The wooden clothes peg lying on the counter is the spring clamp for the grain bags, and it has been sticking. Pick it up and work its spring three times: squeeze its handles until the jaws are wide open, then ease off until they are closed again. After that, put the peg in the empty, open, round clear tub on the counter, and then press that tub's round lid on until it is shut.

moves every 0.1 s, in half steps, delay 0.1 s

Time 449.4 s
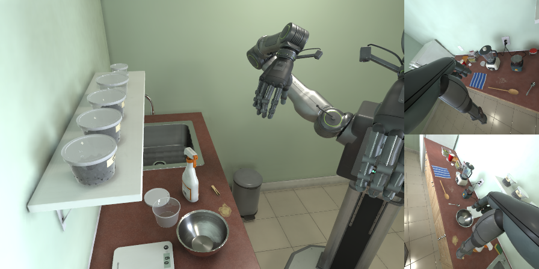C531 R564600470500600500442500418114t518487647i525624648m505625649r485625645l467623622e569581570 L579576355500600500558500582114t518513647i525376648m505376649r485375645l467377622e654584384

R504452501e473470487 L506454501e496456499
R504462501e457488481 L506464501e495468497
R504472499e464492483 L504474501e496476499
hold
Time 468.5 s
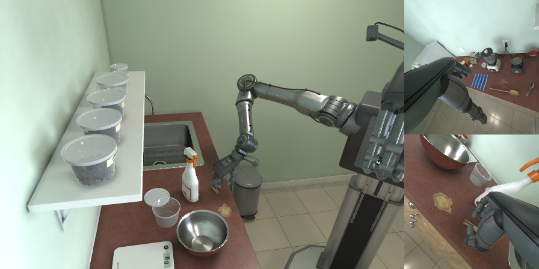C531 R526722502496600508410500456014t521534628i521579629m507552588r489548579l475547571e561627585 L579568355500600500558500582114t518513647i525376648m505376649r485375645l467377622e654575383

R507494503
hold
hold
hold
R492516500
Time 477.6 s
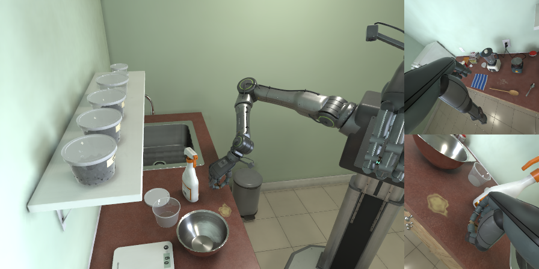C531 R521723501496600508410500457001t520541628i522567631m508552587r488548577l475547570e562631585 L579568355500600500558500582114t518513647i525376648m505376649r485375645l467377622e654575383

Rt501513494i502488493m500500496r500500496l500500497
Rt501513494i502488493m500500496l501500497
Ri502489494m500500496r500500497l501501497
Rt502510495i502491495m500500496r500500497l501501497
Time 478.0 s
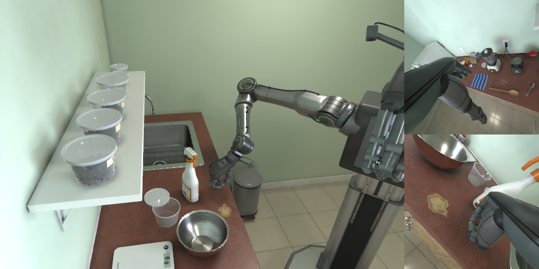C531 R521723501496600508410500457000t519544627i522564629m508552582r488548573l475547566e562631585 L579568355500600500558500582114t518513647i525376648m505376649r485375645l467377622e654575383

Rt502508496i502492495m500500496r500501497l500501497
Rm500500496r500501497l500500497
Rr500501497
Ri501492496m500501498l500501498
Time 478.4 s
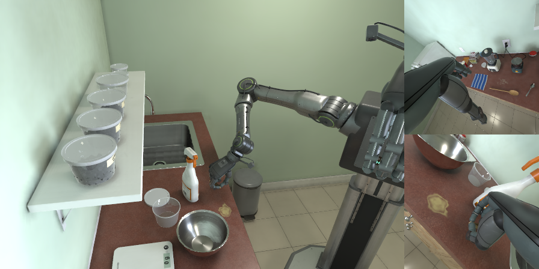C531 R521723501496600508410500457000t520544627i523564629m508552577r489549569l475548563e562631585 L579568355500600500558500582114t518513647i525376648m505376649r485375645l467377622e654575383

Rm500501498r499501498
Rt501507497i501494497m500502498
Rt501505498i500496498r499502499l500501499
Rt501503498i500497498
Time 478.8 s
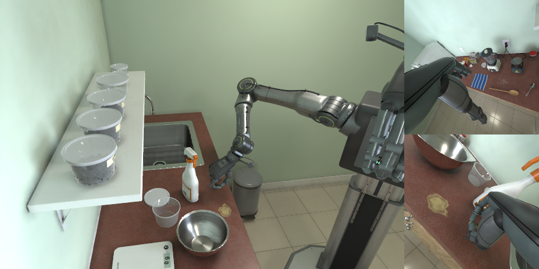C531 R521723501496600508410500457000t520544627i523563630m508554574r488550567l474549561e562631585 L579568355500600500558500582114t518513647i525376648m505376649r485375645l467377622e654575383

Rt500502499i499498499m500499502r500501500l500500501
Rt501501499i500499499m500499503r500500502l501499502
Rm500499504r500499503l501499503
Rt501503499i501497498m500499504r500499503l501499503
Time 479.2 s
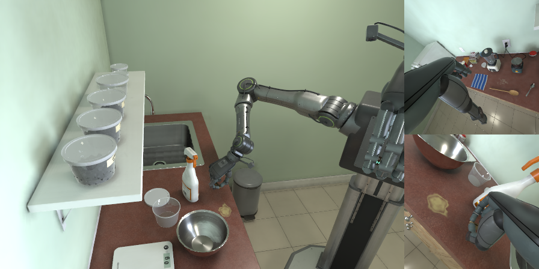C531 R521723501496600508410500457000t520542628i522566630m508553577r488550569l474549563e562631585 L579568355500600500558500582114t518513647i525376648m505376649r485375645l467377622e654575383

Rt500503499r500499502
Rm500500502r500499502
Ri500497499m500500502l500499502
Rt501502499i500498499m499500503r500500502
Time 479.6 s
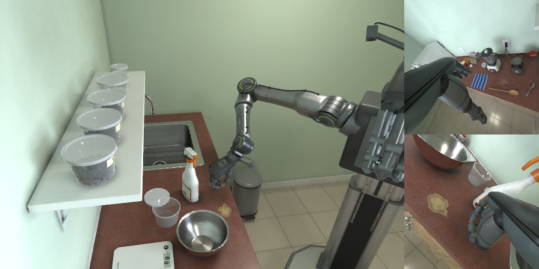C531 R521723501496600508410500457000t520542628i522566630m508552580r488549571l474548565e562631585 L579568355500600500558500582114t518513647i525376648m505376649r485375645l467377622e654575383

Rr500500502l501499502
Rm500500502r500500502
Rm500500502l501500501
Rr500500502l500500501
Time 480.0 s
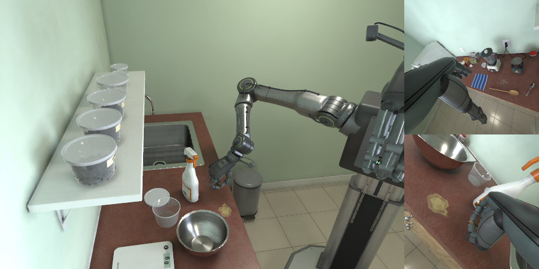C531 R521723501496600508410500457000t520541628i522566631m508552584r488549574l475547567e562631585 L579568355500600500558500582114t518513647i525376648m505376649r485375645l467377622e654575383

Rt500501499i500499499r500500501
Rt500501500i500499500m500500499r500500499l500500499
Rt500499500i500501500l500500499
hold
hold
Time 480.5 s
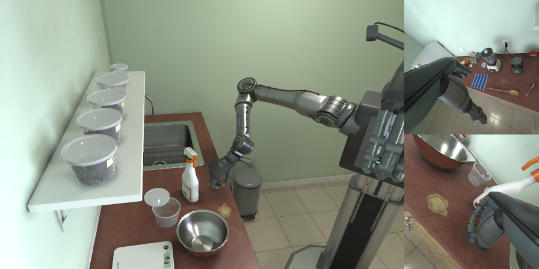C531 R521723501496600508410500457002t520540628i522568631m508552583r488549574l474547567e562631585 L579568355500600500558500582114t518513647i525376648m505376649r485375645l467377622e654575383

hold
Rt500501500i500501500m500500501r500500501l501500501
Rt501502500i500501499m500500503r500500502l501500502
Rt501503500r500500502
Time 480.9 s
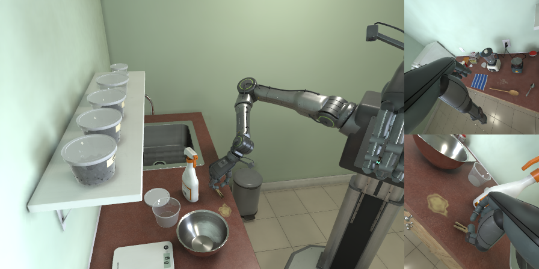C531 R521723501496600508410500457002t520540628i522568631m508552584r488549574l475547567e562631585 L579568355500600500558500582114t518513647i525376648m505376649r485375645l467377622e654575383

Rm500500503r500500502l500500502
Rt500499500i499501500m500500503r500500502l500500502
R509498496t500495500i499505500r500500502
R518498488t500492500i499508500r500499502
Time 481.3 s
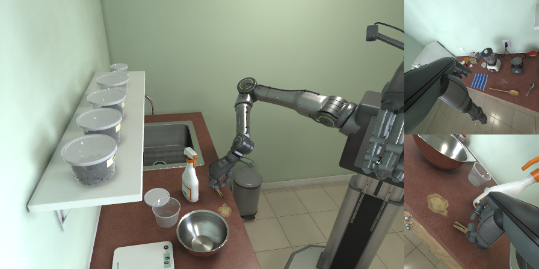C531 R521723501496600508410500457003t521541628i521571630m508552588r488549577l474547570e562632585 L579568355500600500558500582114t518513647i525376648m505376649r485375645l467377622e654575383

R524504480t500492500i499508500
R526510480t500495500l500500501
R521522483
R514530491
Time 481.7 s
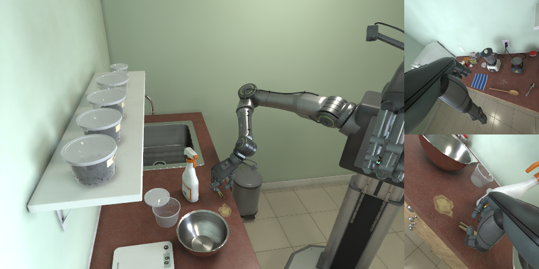C531 R525725498496600508410500457014t521533628i520579630m508552588r488548579l474547571e565644586 L579568355500600500558500582114t518513647i525376648m505376649r485375645l467377622e654575383

R509536496
R504536499
R504532499
R504528499
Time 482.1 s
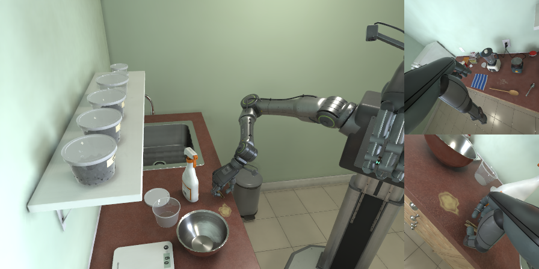C531 R526731497496600508410500457014t521533628i520579630m508552588r488548579l474547571e569655587 L579568355500600500558500582114t518513647i525376648m505376649r485375645l467377622e654575383

R504520501
R502514502
hold
hold
